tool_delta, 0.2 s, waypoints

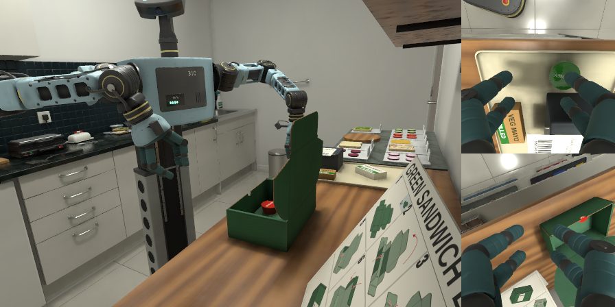R -150 195 650, 38 91 16, 68 -39 62, 32, tips 19 -24 131, 19 24 131, -19 24 131, -19 -24 131. L 253 312 1134, 0 100 0, 52 1 85, 60, tips 19 38 131, 19 -38 131, -19 -38 131, -19 38 131. Base. Camera 1247, -2 25 97, 100 6 0

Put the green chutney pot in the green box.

R500500500500500500499i500499501m500501500r500500500 L504544504499500500500t500501500i500500500m500499500r500500500 B500500500
